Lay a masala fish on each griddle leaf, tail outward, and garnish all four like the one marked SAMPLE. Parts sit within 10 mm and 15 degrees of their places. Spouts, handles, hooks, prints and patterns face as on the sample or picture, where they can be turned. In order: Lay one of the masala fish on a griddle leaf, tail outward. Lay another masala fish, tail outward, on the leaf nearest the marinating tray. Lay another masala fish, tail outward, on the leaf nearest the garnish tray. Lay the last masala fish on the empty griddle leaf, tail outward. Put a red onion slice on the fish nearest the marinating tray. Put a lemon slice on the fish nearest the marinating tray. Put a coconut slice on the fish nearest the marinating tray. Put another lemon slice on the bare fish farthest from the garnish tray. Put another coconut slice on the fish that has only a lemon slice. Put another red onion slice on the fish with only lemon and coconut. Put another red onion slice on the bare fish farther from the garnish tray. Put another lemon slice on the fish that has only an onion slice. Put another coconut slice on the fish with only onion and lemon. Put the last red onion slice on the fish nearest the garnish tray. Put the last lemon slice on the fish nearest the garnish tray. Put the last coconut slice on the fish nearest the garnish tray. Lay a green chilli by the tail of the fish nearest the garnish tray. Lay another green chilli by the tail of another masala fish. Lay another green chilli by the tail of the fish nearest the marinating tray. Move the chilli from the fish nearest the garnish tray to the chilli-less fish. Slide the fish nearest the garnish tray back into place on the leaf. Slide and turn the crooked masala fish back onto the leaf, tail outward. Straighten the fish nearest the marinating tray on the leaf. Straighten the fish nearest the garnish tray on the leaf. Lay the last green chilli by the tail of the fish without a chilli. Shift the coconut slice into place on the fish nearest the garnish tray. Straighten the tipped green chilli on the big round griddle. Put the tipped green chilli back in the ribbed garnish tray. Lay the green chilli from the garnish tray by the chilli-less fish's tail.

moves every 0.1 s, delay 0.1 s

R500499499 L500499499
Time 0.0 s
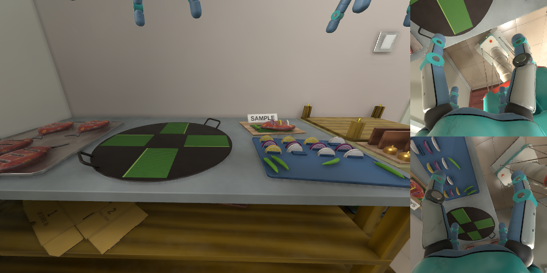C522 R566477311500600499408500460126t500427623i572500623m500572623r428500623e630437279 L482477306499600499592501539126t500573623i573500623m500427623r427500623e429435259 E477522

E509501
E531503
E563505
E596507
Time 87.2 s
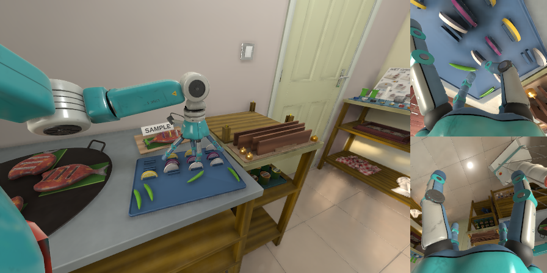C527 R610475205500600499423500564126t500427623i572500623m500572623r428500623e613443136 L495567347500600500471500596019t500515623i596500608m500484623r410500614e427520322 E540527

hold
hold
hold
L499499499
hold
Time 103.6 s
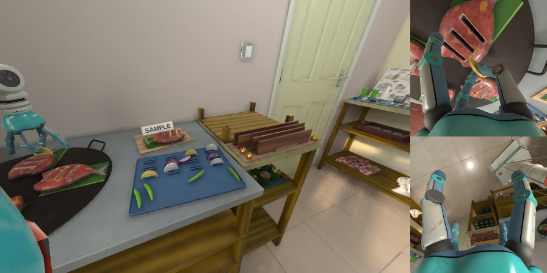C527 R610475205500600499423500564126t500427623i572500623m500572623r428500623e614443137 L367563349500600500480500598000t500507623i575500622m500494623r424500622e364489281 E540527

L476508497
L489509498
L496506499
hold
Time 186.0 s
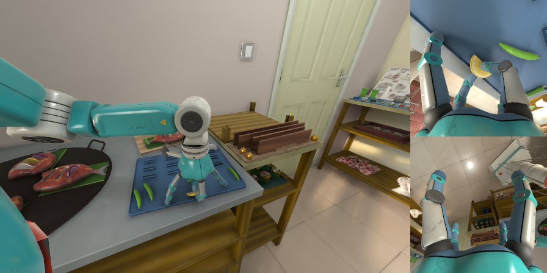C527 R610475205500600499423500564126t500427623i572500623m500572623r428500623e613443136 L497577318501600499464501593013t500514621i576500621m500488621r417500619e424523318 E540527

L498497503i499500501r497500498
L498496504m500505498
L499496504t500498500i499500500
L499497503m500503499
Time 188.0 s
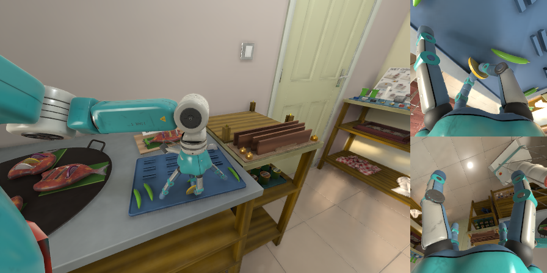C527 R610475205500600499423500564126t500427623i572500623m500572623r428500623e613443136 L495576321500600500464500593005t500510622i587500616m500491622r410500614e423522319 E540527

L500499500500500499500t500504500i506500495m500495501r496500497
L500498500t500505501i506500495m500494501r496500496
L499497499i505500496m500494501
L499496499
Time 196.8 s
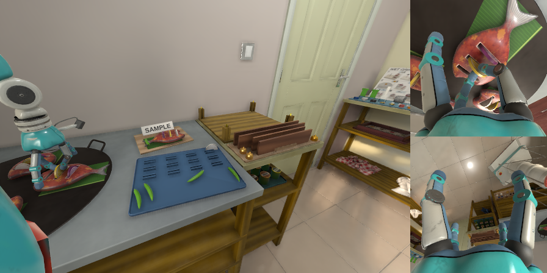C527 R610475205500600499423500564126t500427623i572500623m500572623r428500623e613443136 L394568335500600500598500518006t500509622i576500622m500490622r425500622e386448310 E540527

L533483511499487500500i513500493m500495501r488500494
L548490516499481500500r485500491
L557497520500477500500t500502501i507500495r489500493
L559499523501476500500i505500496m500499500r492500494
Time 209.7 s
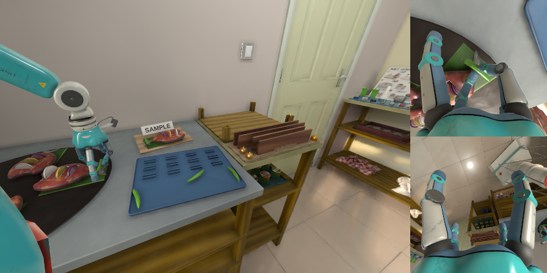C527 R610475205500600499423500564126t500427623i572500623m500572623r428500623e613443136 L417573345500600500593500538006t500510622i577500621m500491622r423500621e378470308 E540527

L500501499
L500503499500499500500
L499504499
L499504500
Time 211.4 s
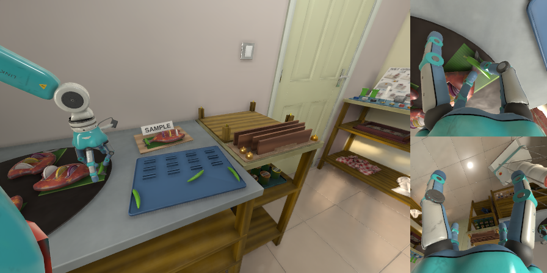C527 R610475205500600499423500564126t500427623i572500623m500572623r428500623e613443136 L417571344500600500592500539015t500515623i578500621m500486623r422500620e379468308 E540527

L524474497500482500500i514500491m500496500r484500491
L539482495500472500500i510500493r487500492
L551493494500464499500i508500494r491500494
L556499494500461499500r496500496
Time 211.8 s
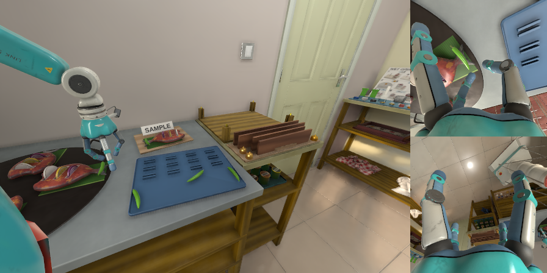C527 R610475205500600499423500564126t500427623i572500623m500572623r428500623e613443136 L430564343500600500575500566022t500518623i591500613m500483623r407500612e380467310 E540527

L557499494500460500500i504500497r498500498
L558499493500459500500r498500498
L558499493500459499500
L557499494500460499500
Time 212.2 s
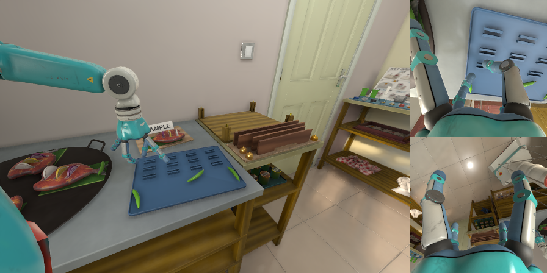C527 R610475205500600499423500564126t500427623i572500623m500572623r428500623e613443136 L456564340500600500524500597023t500518623i596500609m500482623r407500611e388491315 E540527

L556499494500460500500r497500497
L557500493500460500500i501500499
L556500493500460500500r497500497
L549504494500464499500
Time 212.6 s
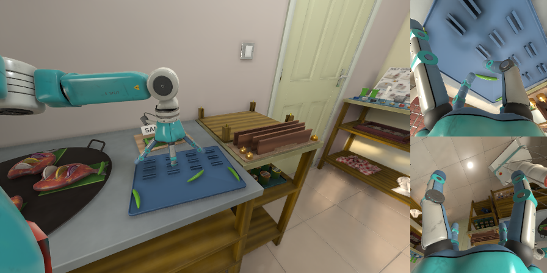C527 R610475205500600499423500564126t500427623i572500623m500572623r428500623e613443136 L485564337499600500457500590023t500518623i595500609m500482623r407500611e414513322 E540527

L538508495500470499500
L522511497500479500500
L509511499500487500500
L502507499
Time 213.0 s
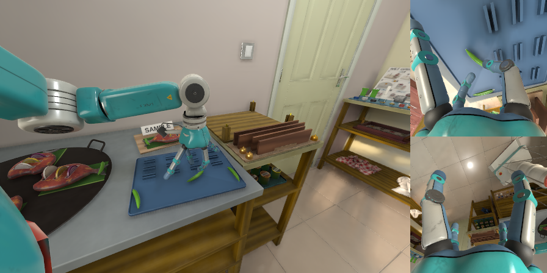C527 R610475205500600499423500564126t500427623i572500623m500572623r428500623e613443136 L496568336499600500431500572023t500518623i595500610m500482623r407500611e425520322 E540527

L499502499500498499500
L499499500
hold
L500500500t500498501m500502501r497500497
L500506500t500496501m500504501
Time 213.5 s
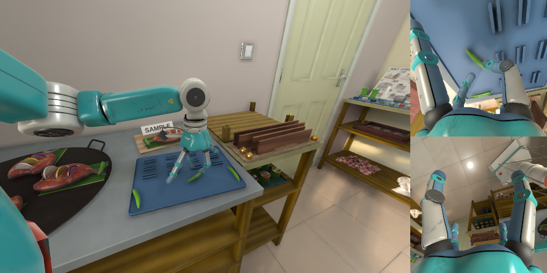C527 R610475205500600499423500564126t500427623i572500623m500572623r428500623e613443136 L496570336500600500428500569023t500518623i595500610m500482623r407500611e425521321 E540527

L501514499m500504500
L500516499t500494500m500506500
L500514499501499500500t500494500m500506500r497500497
L499508500t500494500m500505500
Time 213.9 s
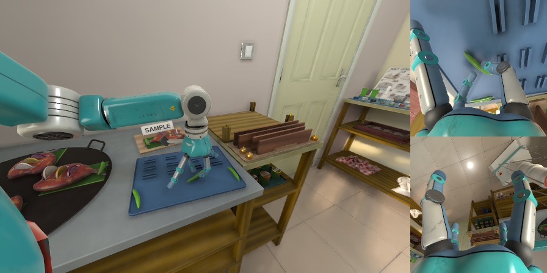C527 R610475205500600499423500564126t500427623i572500623m500572623r428500623e613443136 L496575336500600500428501569015t500514624i595500610m500486623r407500611e426523319 E540527

L500502499500500500500t500494500m500506500
L499501500t500497498i501500499m500504498
L499500500t500494496i499500500m500510495r498500499
L499494500t500491494i496500503m500514491r501500501
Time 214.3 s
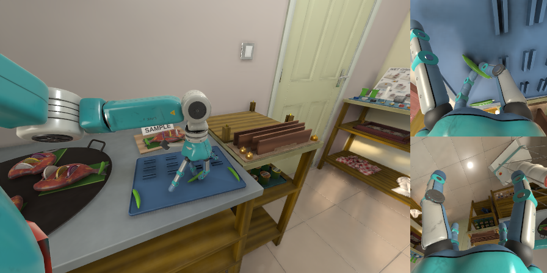C527 R610475205500600499423500564126t500427623i572500623m500572623r428500623e613443137 L497577336500600500428500569007t500510625i595500610m500489624r407500611e426523319 E540527

L498484499t500491494i494500505r504500503
L490475498500501500500t500490495i495500504m500514492r506500505
L479473496500502500500i497500502
L462481493500503500500i497500502r506500504
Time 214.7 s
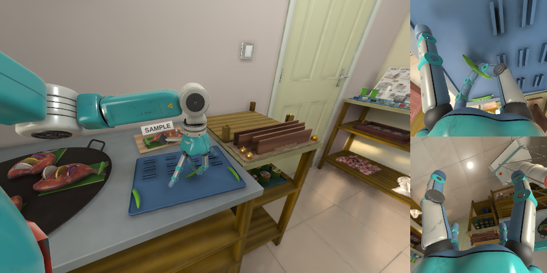C527 R610475205500600499423500564126t500427623i572500623m500572623r428500623e613443136 L495571335500600500428500569005t500509623i588500615m500491623r410500614e424521320 E540527

L448491490500505500500r504500503
L442497489500506500500i497500502
L441498489500505500500i497500502r503500502
L441499489500505500500r501500501e447472475
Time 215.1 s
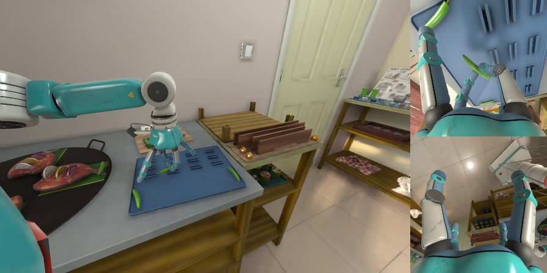C527 R610475205500600499423500564126t500427623i572500623m500572623r428500623e613443136 L474566332500600500433500574005t500509623i585500617m500491623r414500617e403514316 E540527

L442499489500506501500
L442499489500506501500
L442499489500505500500
L445499487499505500500e467447475
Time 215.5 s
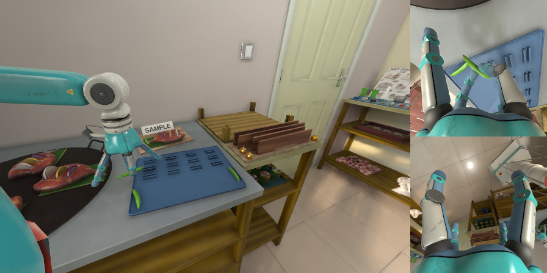C527 R610475205500600499423500564126t500427623i572500623m500572623r428500623e613443136 L448566327500600501439499579005t500509623i583500619m500491623r416500618e381498305 E540527

L450500485499505501500
L452500481500505501500e475476461
L448500476500505501500e473489446
L447500469500505501500e475494436
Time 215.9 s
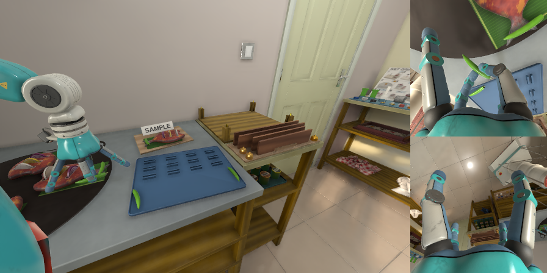C527 R610475205500600499423500564126t500427623i572500623m500572623r428500623e613443136 L426566321500600500446500584005t500509623i583500619m500491623r416500618e367480291 E540527

L451499463500505500500e481505424
L459499460500505501500e489514419
L471500460499505501500e500527417
L478500461499504501500e514538416
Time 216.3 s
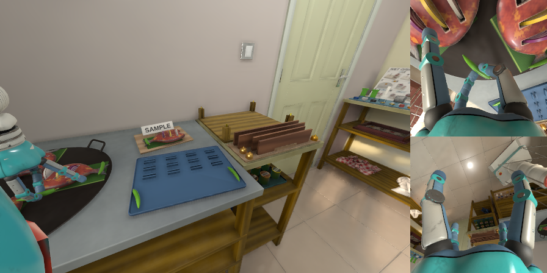C527 R610475205500600499423500564126t500427623i572500623m500572623r428500623e613443137 L405566306500600501452500588005t500509623i583500619m500491623r416500618e359481259 E540527

L481500460500504500500e530543414
L483500458500504500500e544543417
L485502457499504500500e553537428
L487507461499504500500e553528444
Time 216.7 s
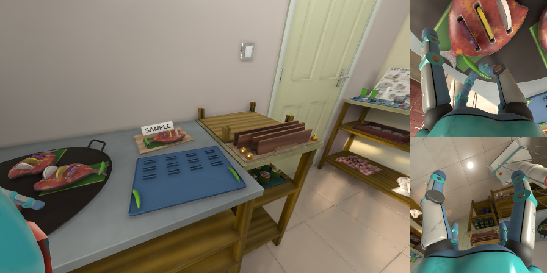C527 R610475205500600499423500564126t500427623i572500623m500572623r428500623e613443137 L396566289500600501458499591005t500509623i583500619m500491623r416500618e371499222 E540527

L489512469499503500500e546521461
L494514483499502500500e533519480
L498513494500502500500e521517494
L500508499e510510499
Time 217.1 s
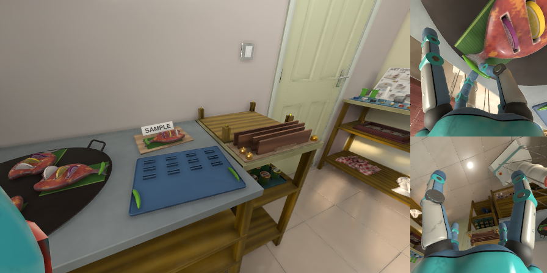C527 R610475205500600499423500564126t500427623i572500623m500572623r428500623e613443136 L391572276500600500462500593005t500509623i583500619m500491623r416500618e393511204 E540527

Le503504500
hold
hold
L500499501
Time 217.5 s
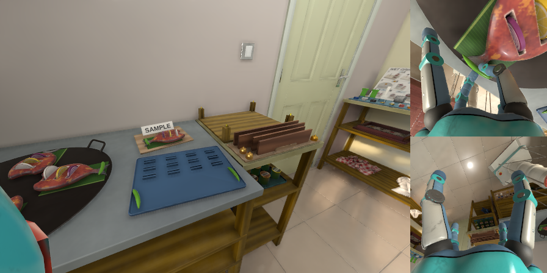C527 R610475205500600499423500564126t500427623i572500623m500572623r428500623e613443136 L391573275500600500463500593005t500509623i583500619m500491623r416500618e394512204 E540527

L500501502e503505502
L501503503e506509503
L501504502e508510502
L500504500e508509501
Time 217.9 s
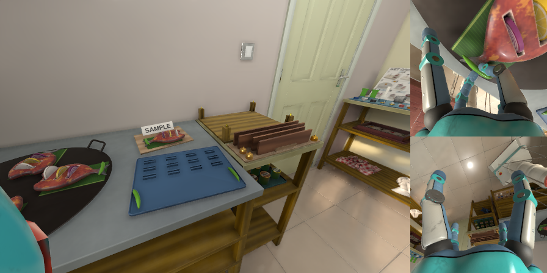C527 R610475205500600499423500564126t500427623i572500623m500572623r428500623e613443136 L392574276500600500463500593005t500509623i583500619m500491623r416500618e395514204 E540527

L500503500e505505500
Le502502500
hold
hold
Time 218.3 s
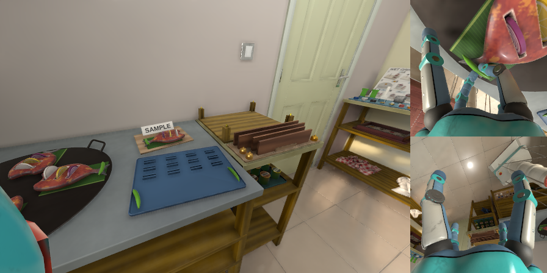C527 R610475205500600499423500564126t500427623i572500623m500572623r428500623e613443136 L392575276500600500463500593005t500509623i583500619m500490623r416500618e397516205 E540527

L500499499t500492495m500511494
L500498499t500496498m500505498
L500498500t500501500m500499500
L500496500t500502500m500498500
L500488500t500503500m500497500
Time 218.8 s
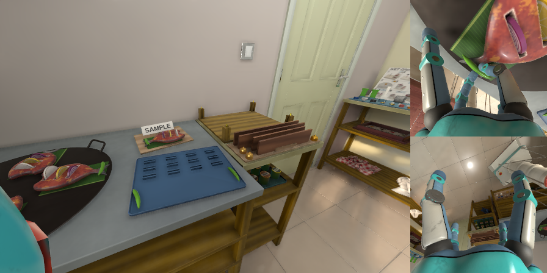C527 R610475205500600499423500564126t500427623i572500623m500572623r428500623e613443136 L392575276500600500463500593007t500510623i583500619m500489624r416500618e397516204 E540527

L501479502500501500500t500504500m500496500
L507476513500507500500t500507500i505500496m500493500r495500496
L514477526500514500500i507500495r492500494
L522485541500522500500i508500494m500496500r494500495
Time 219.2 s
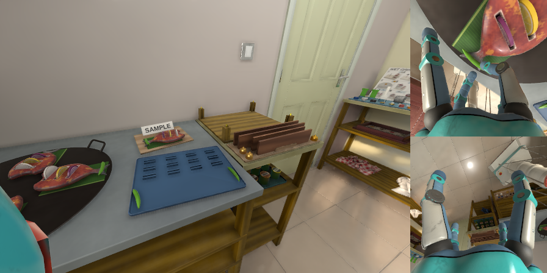C527 R610475205500600499423500564126t500427623i572500623m500572623r428500623e613443137 L394566280500600500470500595018t500516624i584500618m500484623r415500618e390515210 E540527

L529494550500527500500i509500493r489500492
L535498552500528500500i507500494e471513571
L540499549500529500500e470500576
L546499540500529500500i503500497r494500495e472487579
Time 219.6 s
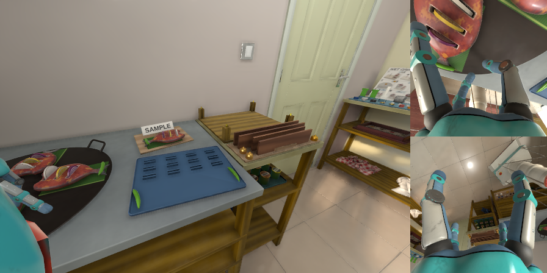C527 R610475205500600499423500564126t500427623i572500623m500572623r428500623e613443136 L408564301500600500510500599023t500518624i594500611m500482624r408500612e376519240 E540527

L553499530500529500500r497500497e481484581
L558499519500529500500r497500497e497493575
L561498511500528499500e511499571
L562498505500528499500r499500499e521503567
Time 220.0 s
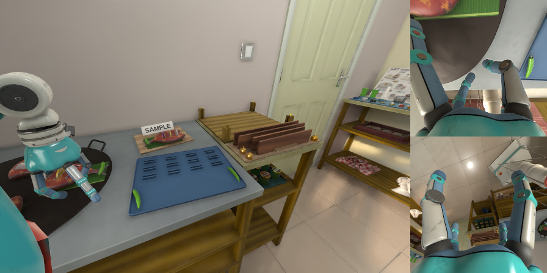C527 R610475205500600499423500564126t500427623i572500623m500572623r428500623e613443136 L432564312499600500552500585023t500518624i596500608m500482624r405500609e374516274 E540527

L560499501500528499500e529505563
L552503500500525500500e531505553
L540508499500520500500
L524511499500514499500
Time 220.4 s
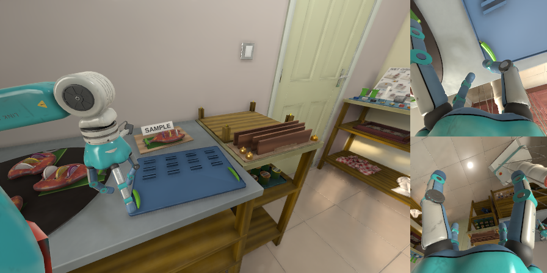C527 R610475205500600499423500564126t500427623i572500623m500572623r428500623e613443136 L456565313499600501581501558023t500518624i596500608m500482624r404500608e387519297 E540527

L509512499499509499500
L502507499
L500502499500501499500
L500499500
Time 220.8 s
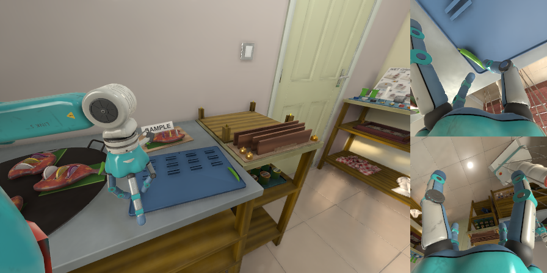C527 R610475205500600499423500564126t500427623i572500623m500572623r428500623e613443136 L460570313500600500587500548023t500518624i596500608m500482624r404500608e389520298 E540527

hold
hold
L496498505500499500500
L492498510
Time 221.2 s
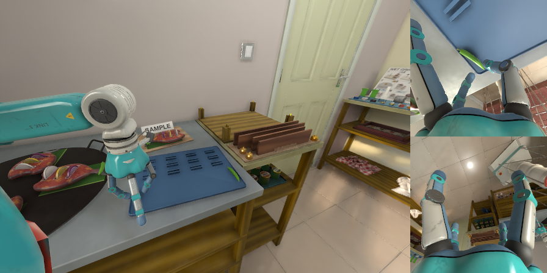C527 R610475205500600499423500564126t500427623i572500623m500572623r428500623e613443136 L460570313500600500587500548023t500518624i596500608m500482624r404500608e389520298 E540527

L490499511500498500500
L490499512
L490498511500498500500
L491498510500498500500
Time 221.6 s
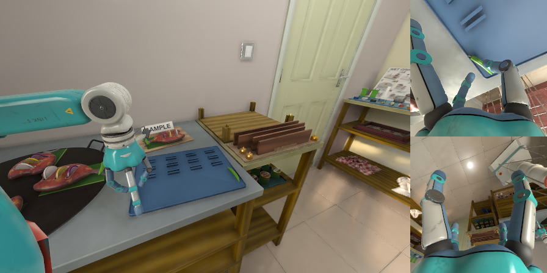C527 R610475205500600499423500564126t500427623i572500623m500572623r428500623e613443136 L456570318500600500586500551023t500518624i596500608m500482624r404500608e387517298 E540527

L494499507
L498499502
hold
hold
L504499495t500496500m500504500
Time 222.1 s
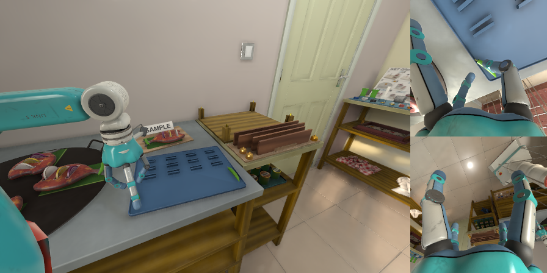C527 R610475205500600499423500564126t500427623i572500623m500572623r428500623e613443136 L454569321500600500585500552023t500518624i596500608m500482624r404500608e385515298 E540527

L508499490t500496498m500506497r501500501
L510499488t500497500m500504500r499500500
L510499488t500497499m500505498r500500501
L509499488t500500501m500500501r500500499
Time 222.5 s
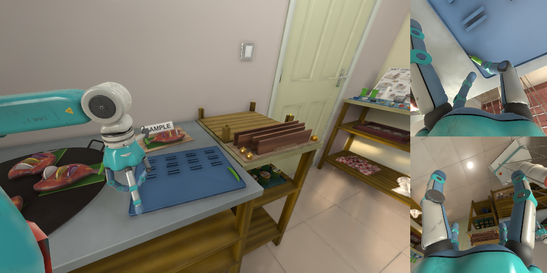C527 R610475205500600499423500564126t500427623i572500623m500572623r428500623e613443136 L457570317500600500585500552016t500515623i596500608m500486622r404500609e387517298 E540527

L508499489r501500500
L505499494r499500499
Lr499500500
hold
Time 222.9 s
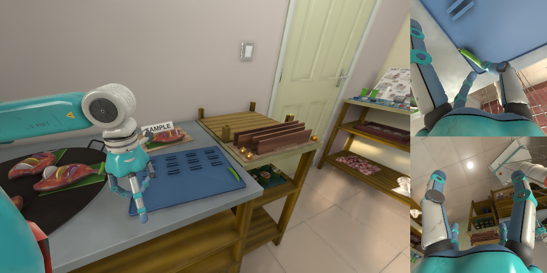C527 R610475205500600499423500564126t500427623i572500623m500572623r428500623e613443136 L460570313500600500585500552015t500515623i596500608m500486623r404500608e389520298 E540527

hold
L499507500
L499514500
L499516499
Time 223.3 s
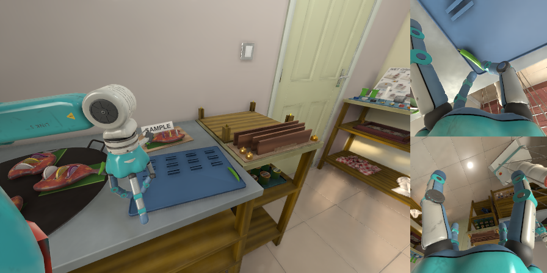C527 R610475205500600499423500564126t500427623i572500623m500572623r428500623e613443136 L460572313500600500586500552015t500515624i596500608m500486623r404500609e389521297 E540527

L499514499
L499508500
L500502500
hold
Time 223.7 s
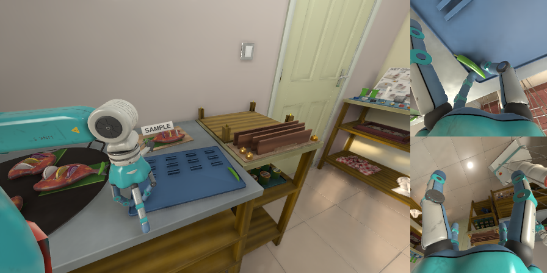C527 R610475205500600499423500564126t500427623i572500623m500572623r428500623e613443136 L460577313500600500586500552015t500514623i596500608m500486623r404500609e389522296 E540527

hold
L499501499t500496500m500504500
Lt500495500m500505500
Lt500495500
L499500500t500495500m500505500
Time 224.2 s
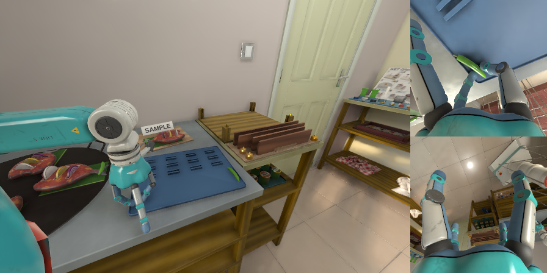C527 R610475205500600499423500564126t500427623i572500623m500572623r428500623e613443136 L460577313500600500586500552010t500511623i596500608m500488623r404500609e389522296 E540527

L499493500t500498498m500504498
L498484501500499501500t500495496i499500501m500509495r502500502
L491477505500494500500t500493495i497500503m500512492r505500504e493492500
L480475512500488500500t500495497i495500504m500506496r506500505e485487495
